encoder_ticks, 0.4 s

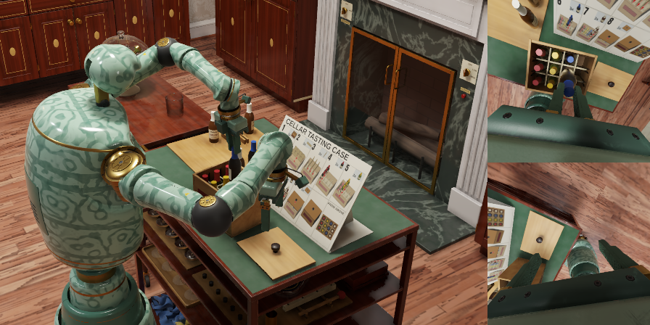R joints 121 75 -101 113 -122 120 -137, 420 -383 1039, 0 0 -100, -72 -70 0, 110. L joints 123 5 -103 89 136 -96 123, 473 -29 1050, 12 2 -99, 22 -97 1, 18. Torso joints 293. Base. Camera -286 -1653 2072, 38 77 -51, 90 -44 0
3424,2905,901,3337,665,3416,489,110,3446,2110,877,3064,3596,952,3442,18,293,0,0,2048

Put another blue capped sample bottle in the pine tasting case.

3427,2907,902,3339,664,3420,487,110,3398,2107,866,3078,3536,975,3457,0,292,0,0,2048
